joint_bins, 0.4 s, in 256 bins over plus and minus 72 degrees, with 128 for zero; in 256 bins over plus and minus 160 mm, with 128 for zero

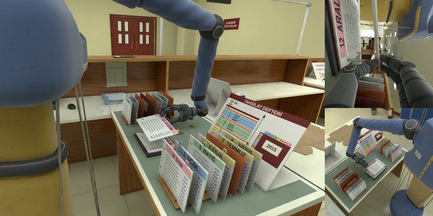R joints 67 63 -136 72 -49 97 -26, 393 -522 917, -26 97 0, 0 0 100, 0, tips 0 -10 176, 15 8 177, -15 12 178. Torso joints 922. Base. Camera -664 -379 1333, 94 -12 -33, -12 -99 3

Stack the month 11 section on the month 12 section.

122 126 132 123 130 129 128 0 128 128 128 128 128 128 128 128 128 128 128 128 128
